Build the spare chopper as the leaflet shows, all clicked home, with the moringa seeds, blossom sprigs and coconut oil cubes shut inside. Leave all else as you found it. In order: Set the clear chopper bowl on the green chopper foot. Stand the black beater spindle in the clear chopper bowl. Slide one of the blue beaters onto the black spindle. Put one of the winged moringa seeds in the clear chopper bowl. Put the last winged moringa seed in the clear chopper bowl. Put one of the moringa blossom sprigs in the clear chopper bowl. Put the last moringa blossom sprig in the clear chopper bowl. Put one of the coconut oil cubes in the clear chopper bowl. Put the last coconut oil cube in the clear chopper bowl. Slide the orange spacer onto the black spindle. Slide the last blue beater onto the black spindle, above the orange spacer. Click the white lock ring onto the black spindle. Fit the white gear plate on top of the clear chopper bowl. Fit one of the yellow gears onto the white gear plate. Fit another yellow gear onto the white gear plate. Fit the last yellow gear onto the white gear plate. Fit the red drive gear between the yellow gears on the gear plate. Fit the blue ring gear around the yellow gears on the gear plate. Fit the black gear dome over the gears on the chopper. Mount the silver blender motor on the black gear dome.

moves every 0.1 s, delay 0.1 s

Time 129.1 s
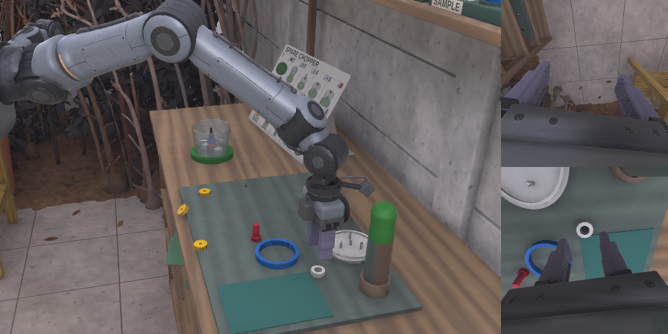C527 R540665476500600500532500405042e470555491 L341651679500600500400500503094e305612597

R500524501
R500526500
R500522500
R500515500500500500460
R501508500500500500460
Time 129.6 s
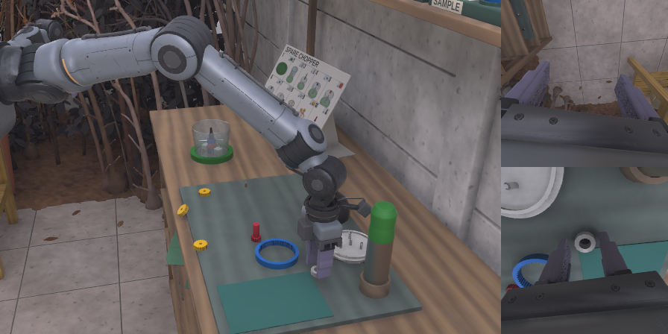C527 R540678476500600500532500405042e473564492 L341651679500600500400500503094e305612597

R500503500500500500460
hold
R500500499500500500470
hold
hold
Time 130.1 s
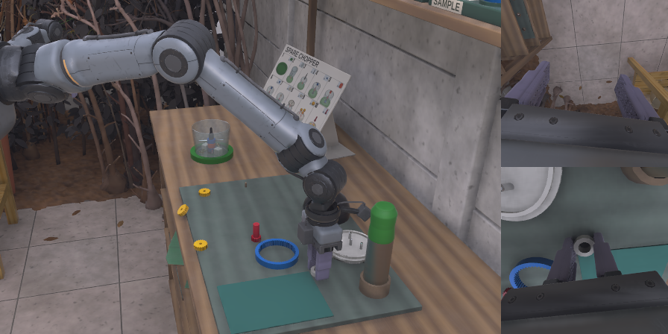C527 R540679476500600500532500405028e473565491 L341651679500600500400500503094e305612597

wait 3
R500490501
R499481503
R495480511
R490485522
R485489535
